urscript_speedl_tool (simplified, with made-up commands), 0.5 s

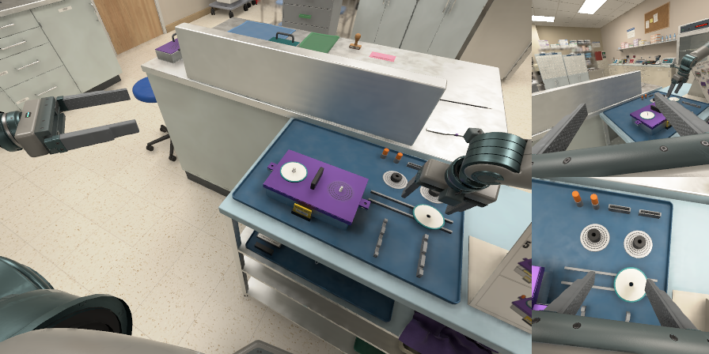R 419 527 375, 18 93 33, 87 1 -49, 95. L -285 292 436, 89 7 46, 46 -4 -89, 128. Base. Camera 599, 0 76 66, 100 0 0

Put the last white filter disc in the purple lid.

right: speedl(in_tool([0.001, 0.028, 0.014, 0.00, 0.00, 0.00]), a=5)
right: rq_move(65)
left: speedl(in_tool([0.000, 0.000, 0.000, 0.00, 0.00, 0.00]), a=5)
left: rq_move(0)
set_base([0.000, 0.000, 0.000])
